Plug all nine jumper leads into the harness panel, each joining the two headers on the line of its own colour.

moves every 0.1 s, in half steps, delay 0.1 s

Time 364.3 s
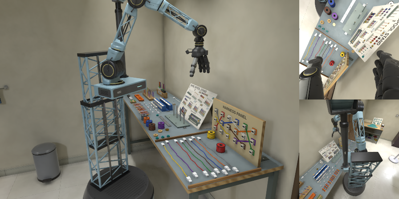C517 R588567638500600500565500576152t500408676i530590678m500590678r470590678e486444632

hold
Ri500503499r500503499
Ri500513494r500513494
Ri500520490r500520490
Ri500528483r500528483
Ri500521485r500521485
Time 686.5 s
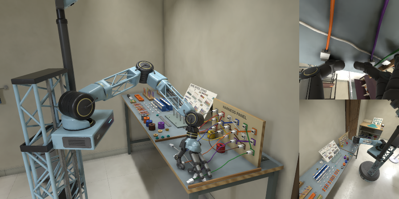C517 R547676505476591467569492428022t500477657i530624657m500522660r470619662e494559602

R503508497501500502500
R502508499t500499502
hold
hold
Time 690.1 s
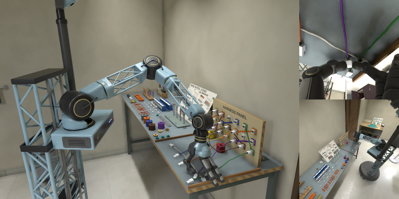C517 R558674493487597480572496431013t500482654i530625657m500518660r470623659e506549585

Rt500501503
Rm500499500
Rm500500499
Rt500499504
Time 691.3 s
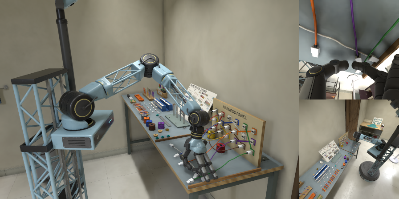C517 R551672502484597482559495420005t500488658i530625657m500517660r470622659e499547593

R486520514501508502500t500507495i500498502m500485492r500501499
R497516503t500499500i500499500m500499500r500502498
Rt500500501m500498502
R500500500500500500500i500501499m500498503
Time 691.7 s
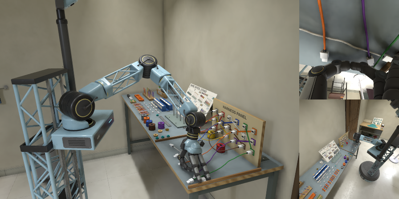C517 R548675505482597483555496416000t500491657i530623659m500513658r470621660e499548594

Rm500496501
Rm500495500
Rt500501499i500504496m500497498r500504496
Rt500498499m500500498
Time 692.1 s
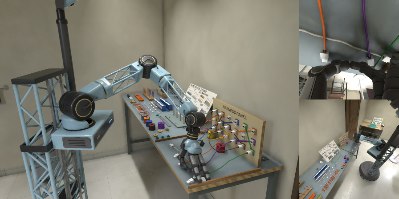C517 R548675505482597483555496416000t500490658i530622659m500510661r470621660e499548594

R500498500t500492500i500502498m500506499r500505496
Rt500488500i500504496m500509500r500503497
R500496500t500489500m500509500r500503497
R500496500i500503497r500501499
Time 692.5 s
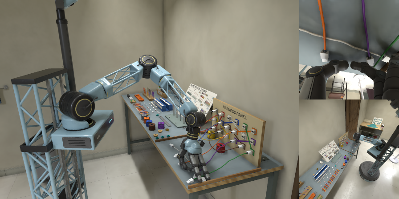C517 R548675505482597483555496416011t500482658i530621660m500517660r470624658e499548594

R500492500
R500480500
R501464497500502500500e491484503
R504450492500516500500i500503497e495482498
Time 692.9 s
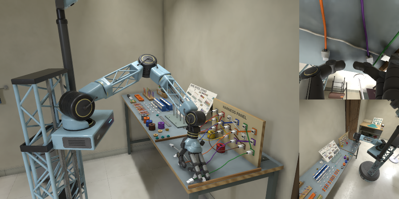C517 R548671505482597483555496416020t500478658i530620661m500521660r470625657e497545594

R510446486500534500500e506486487
R521462475500560500500e531506469
R528486466500580500500i500503497e551526453
R531502463500590500500e559534442
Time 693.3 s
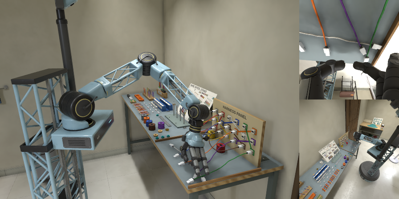C517 R551662501478597489525495403020t500477658i530619662m500521660r470625657e503546588

R528504462502590499500i500503497e556530439
R526500467502584499500i500503497e547522444
R523502470502572499500i500503497e539514449
R518506479500552500500e527514464
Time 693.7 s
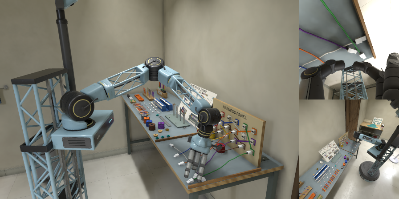C517 R557663494476597505463495407020t500477658i530617664m500521660r470625657e513552577

R510508486500532500500i500505496
R504506494500516500500
R501502497
Ri500505496
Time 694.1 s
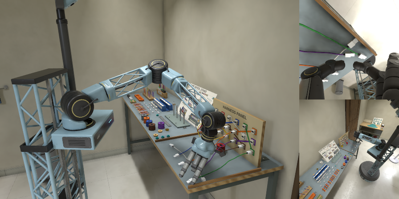C517 R559664492477597510444495417020t500477658i530619662m500521660r470625657e515553574

Ri500505496
R500502500
R498514501499498498500
R497528503499496498500i500502498
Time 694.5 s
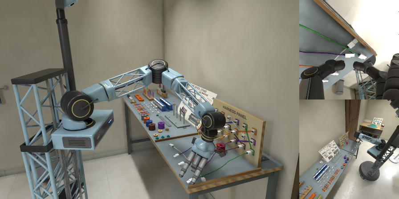C517 R559664492477597510444495417020t500477658i530623658m500521660r470625657e515553574

R494542507500494500500e502522506
R493548505e504528505
R495540504500498500500e505528502
R496528501
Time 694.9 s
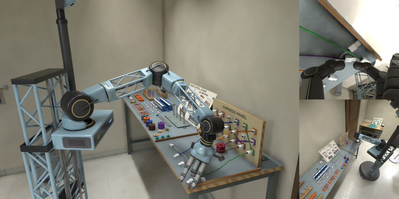C517 R558673493477597509447495416020t500477658i530623659m500521660r470625657e516559575

R498514501
R498510501m500500501
Rt500500501i500501499m500497500r500499501
Rt500503500i500498502m500492498r500494505
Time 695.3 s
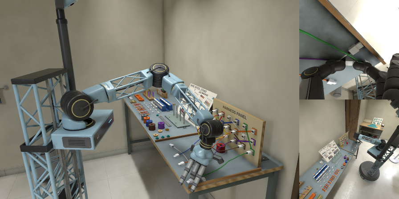C517 R558675493478597509447496415018t500478656i530623659m500520659r470625657e516559575

Rt500506498i500494505m500488495r500493506
Ri500491507m500491496r500492506
Rt500503500i500491507m500494498r500492506
Rt500504500m500493497r500492506
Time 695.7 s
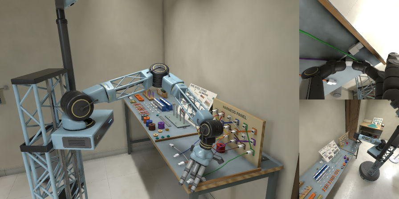C517 R558675493478597509447496415014t500480655i530612668m500517658r470616664e516559575

Rt500511496i500501499m500481490r500492505
Rt500520490m500469479r500492505
Rt500523487i500500499m500464474r500492505
R497508499t500523486i500499500m500464473r500492505
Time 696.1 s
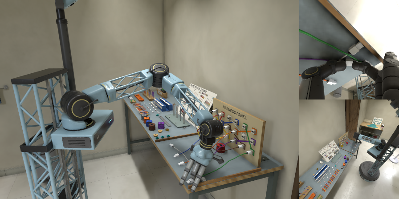C517 R558675493478597509447496415013t500481655i530609670m500517658r470607670e516559575

Rt500524486m500463472r500492504
Rr500494503
Ri500504497r500495502
R496510500
R489510506500504500500r500497501
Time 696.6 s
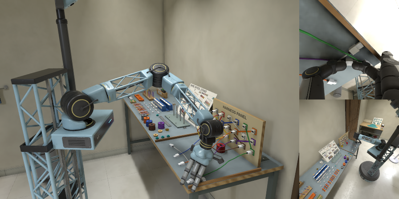C517 R558675493478597509447496415013t500481656i530603673m500517659r470597675e516559575

R480510516501512502500
R469510526501518502500
R465510537501520502500
R462510546503524501500e480496531
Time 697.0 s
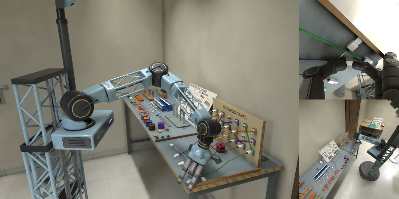C517 R555674495478597510441495419013t500482656i530613666m500518660r470595676e515558576

R462512553504526499500
R472512538502520499500
R477512530503516501500
R484512519
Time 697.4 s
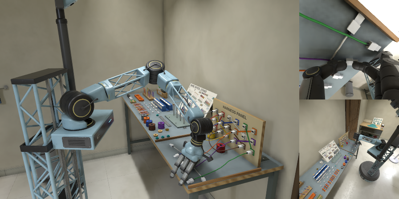C517 R549675503480597513431495428013t500482656i530603674m500518660r470595676e510556582

hold
hold
R496510506t500519488m500467478
Rt500507496i500502499m500486493
R496508506t500499500i500501500m500499500
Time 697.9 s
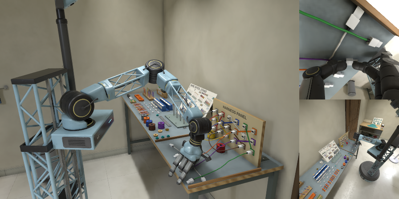C517 R548675504480597514429496430013t500482656i530602674m500518660r470595676e510555583

R496506506500502500500m500500501
R496504506t500499500m500501500
R497498503t500498501m500502501
R499482503t500496501i500504498m500504501r500505498e495494504
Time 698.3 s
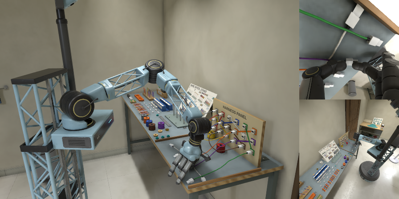C517 R547675505480597514428496431014t500481656i530603674m500518659r470595676e509554583

R501464502501496502500t500493501m500505501
R501448502501478502500t500495501i500509494r500513493
R503446501504456505500m500501500r500516490e487470505
R504460500505430509500i500513490r500518488e489484506
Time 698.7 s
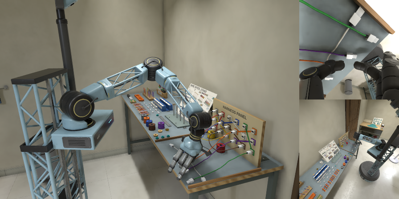C517 R548665505477597512440495420024t500476657i530610669m500523660r470607670e507549585

R507480502504412511500i500507494r500515489e490498512
R506492504502404512500i500505496e483502523
R504492505500404513500i500505496r500506495e474500533
R506492504498404511500i500513489r500504497e466500540
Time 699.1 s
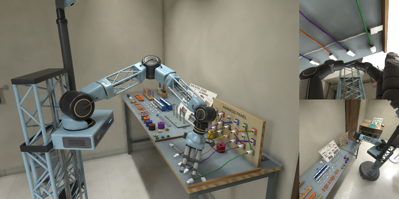C517 R548662505467595497495495400024t500475657i530613667m500523660r470621660e504548587

R506494504496406512500i500512490e459498545
R504500505493412511500i500509492
R504510505493422509500i500504496
R503524503495448504500i500501499e473510531
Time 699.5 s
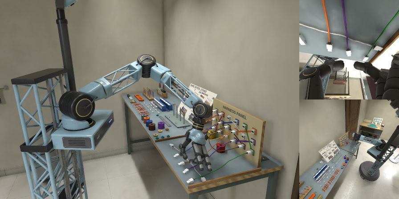C517 R550662506471591470563495423024t500475657i530625657m500523660r470624657e495547597

R501532502496474501500
R499524498
hold
R500500500
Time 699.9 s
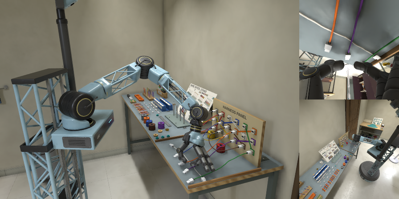C517 R550666506474590466572494431024t500475657i530625657m500522660r470624657e494550600

hold
R500502500
R494514496502504499500
R490528491500508500500
R490540489500508500500
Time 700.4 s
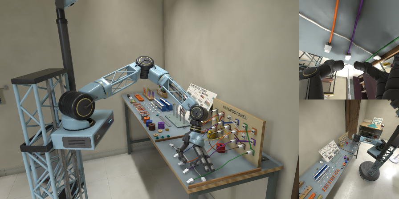C517 R549668505474591467570494429024t500475657i530625657m500522660r470624657e495551599

R491544493e513528495
R492538495500502500500e510528498
R495526498
R499510498
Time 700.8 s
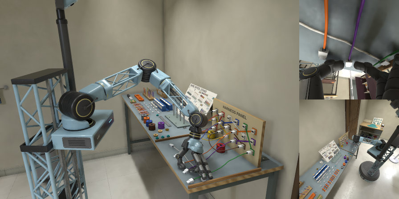C517 R547676504472590467568494427024t500475657i530625657m500522660r470624657e497556598

Rt500500502
hold
Rt500500503
Rt500500502i500499501m500498500
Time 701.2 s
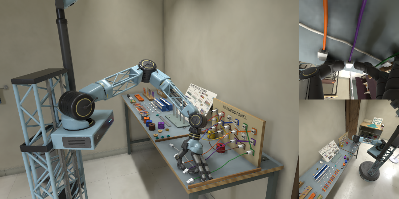C517 R547676504473591468568495427024t500476656i530626656m500522660r470624657e497556598

R501510497t500503502m500495500
R501512497
Rm500495500
Rt500503502m500495500
Rm500495500
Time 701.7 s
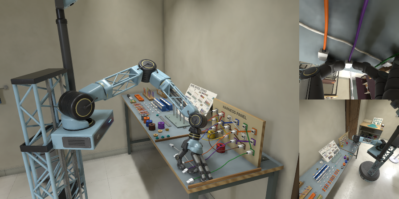C517 R547676504472591468568495427017t500477656i530626656m500517660r470624657e497556598

Rt500498501m500499499
Rt500508497i500497503m500485491r500497503
Rt500517491i500493506m500472480r500493506
R503508497t500524486i500491508m500465471r500493506
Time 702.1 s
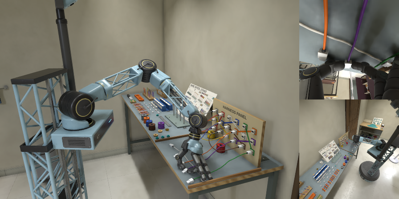C517 R547676504473591468568495427014t500477656i530626656m500514659r470624658e497556598

R501502497t500523487m500466473r500492506
R501492497t500525487m500464472r500492506
R499478498i500490508r500492506
R500462500t500524486i500490508m500463470r500492505
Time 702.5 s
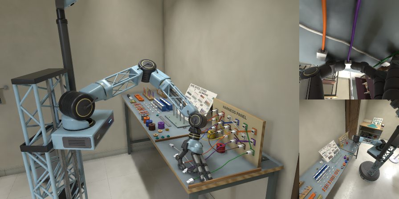C517 R548675503473591467568493427011t500479656i530620661m500514659r470613666e496555598

R500454500t500522486i500491506m500464471r500492505e490476502
R500460500t500519489i500492505m500468476r500492505e492480501
R500470500t500516491i500492505m500472480r500492505e494484500
R499482498t500513493i500492505m500476484r500491505e496492501
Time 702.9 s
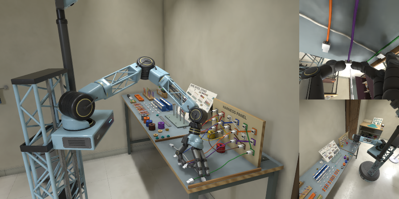C517 R548667504473591467568494427011t500480656i530608670m500514660r470604672e494550599

Rt500510495i500492505m500480488r500494503
Rr500498501
hold
Ri500509494r500509495
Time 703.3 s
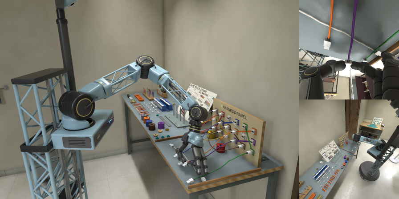C517 R548665504473590467568494427011t500479657i530600675m500514660r470597676e494549599

Ri500518488r500520487
Ri500520486r500522485
Ri500519485r500520485
Rr500512490
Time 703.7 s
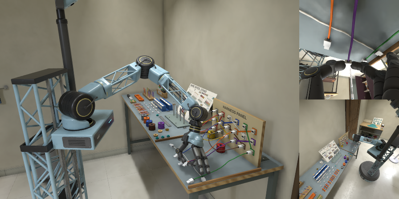C517 R547666503473590467568494427011t500479657i530618663m500514660r470617663e494550599

hold
Ri500502498
hold
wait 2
R508484505500494500500
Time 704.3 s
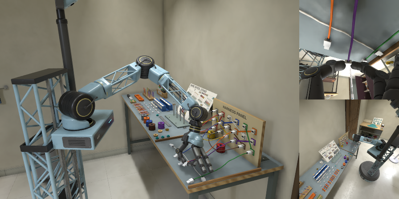C517 R547666503473590467568494427011t500479657i530626655m500514660r470623658e494550599

R519466512500486500500
R533442520502472499500
R548426525500456500500e464450511
R559422527500440500500e459444511
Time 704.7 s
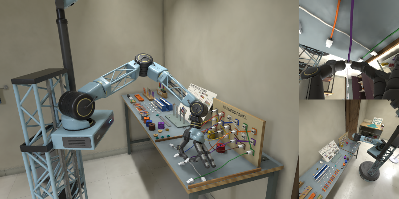C517 R553657506478591464578495438011t500479657i530626655m500514660r470623658e489541600

R565432527500428500500e459438505
R570440521500422500500
R570448517498420501500
R571456514500418500500
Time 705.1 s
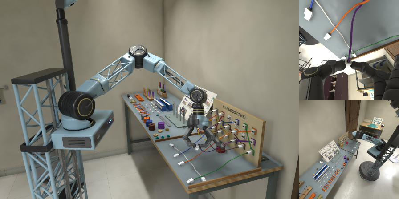C517 R567643511499591458599495486011t500479657i530626655m500514660r470623658e482527598

R574466509500418500500e496414442
R575476502499422498500e508418424
R574484498499424498500e520420405
R567492497502432499500e526426392
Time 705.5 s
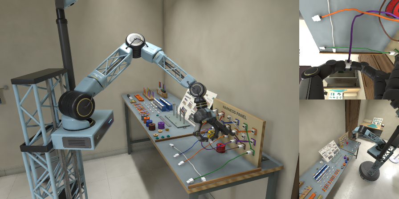C517 R581637513519590462593496537011t500479657i530626655m500514660r470623658e483514588

R559496491502440499500e532438390
R555498492502446499500e531450393
R549498495502450499500e528458396
R541500495504456499500e526464399
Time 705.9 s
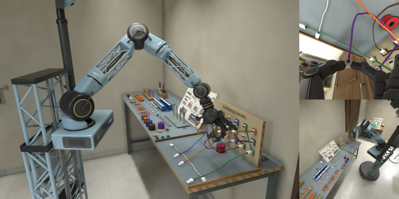C517 R596635512535591476563496578011t500479657i530626655m500514660r470623658e490499562

R537502497504458499500
R535502498502458499500
R535502498502458499500
R532502499502458499500
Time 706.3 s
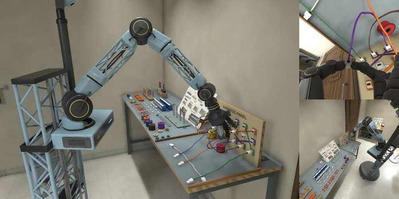C517 R605635512541590488535496594011t500479657i530626655m500514660r470623658e495495542

R529504498502458499500
R530504500502456499500
R530506502502456499500
R533508503502454499500e523514406
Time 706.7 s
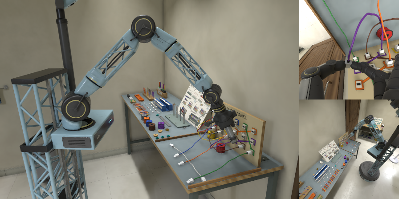C517 R610636512543590499508497600011t500479657i530626655m500514660r470623658e498494527

R534510505502452499500e524522410
R539516507502456499500
R554530512502462499500
R562538518502472499500
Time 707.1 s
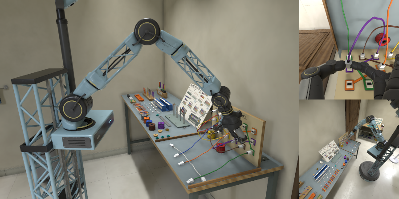C517 R619638514541590515472497596011t500479657i530626655m500514660r470623658e506501508

R551534515502486499500
R531522510
R512510504
R505506502
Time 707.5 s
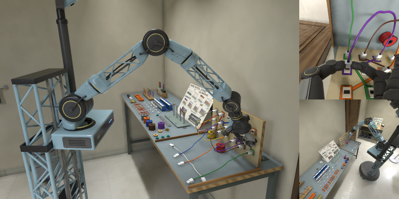C517 R628644517539590519462497593011t500479657i530626655m500514660r470623658e512509506

hold
hold
hold
R505498502501500497500
R508498505
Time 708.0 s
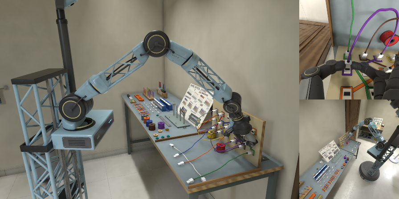C517 R629644517539590519463497593011t500479657i530626655m500514660r470623658e512509506

R510502505
R510502505
R510502503
R510502503
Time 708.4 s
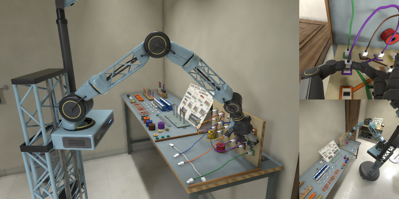C517 R631645518540589519463497593011t500479657i530626655m500514660r470623658e513511506

R510504503
R510502503
R512502504
R515502505
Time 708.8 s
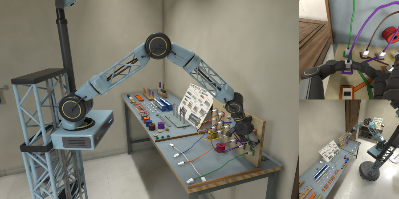C517 R633645518540589519463497593011t500479657i530626655m500514660r470623658e514512506

R517502506
R515502505
hold
R512502504r500505495
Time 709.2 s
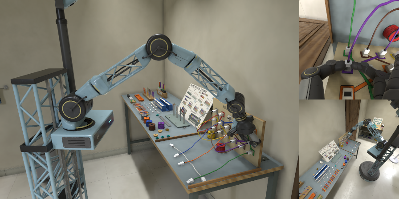C517 R635645519540589520462497593011t500479656i530626655m500514659r470624658e515514507

R510502505500502500500r500507493
hold
hold
R509502501t500501502i500499501m500502500r500498502
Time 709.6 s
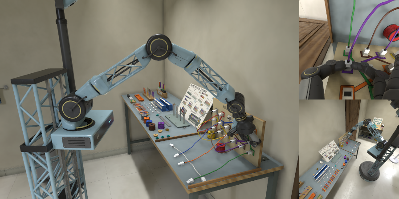C517 R635645519540589519463497593011t500479656i530626655m500514659r470629653e515513507

R508502497t500497502m500510501r500497503
R506502498m500511501r500500501
R497502497t500497501i500499501m500509500
R486502497m500502500r500498502e495492508
